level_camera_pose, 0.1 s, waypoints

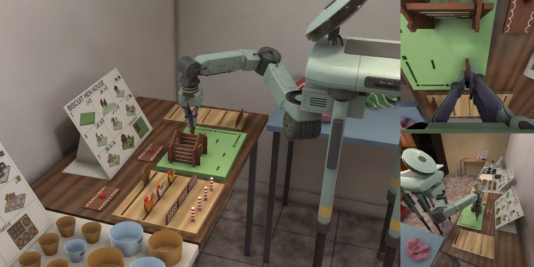R -26 833 1765, 5 98 17, -95 0 30, 6. Base. Camera 926, 0 45 89, 100 -1 0
R493708691505598517405500530006 B500500500

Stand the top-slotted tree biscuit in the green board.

R493708691505598517405500530010
